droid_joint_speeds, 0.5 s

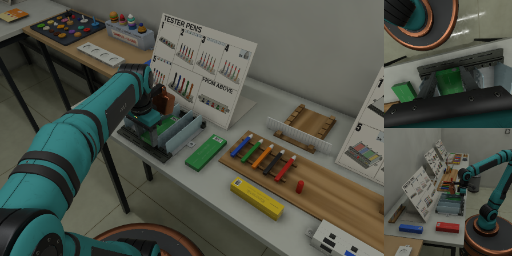R joints -50 -27 134 0 73 34, 260 239 53, 0 0 -100, -28 96 0, 53. Base. Camera 36 -436 734, 37 63 -68, 84 -54 -5

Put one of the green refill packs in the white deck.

[0.00, 0.01, 0.02, 0.00, -0.04, 0.00, 0.61, 0.000, 0.000, 0.000]
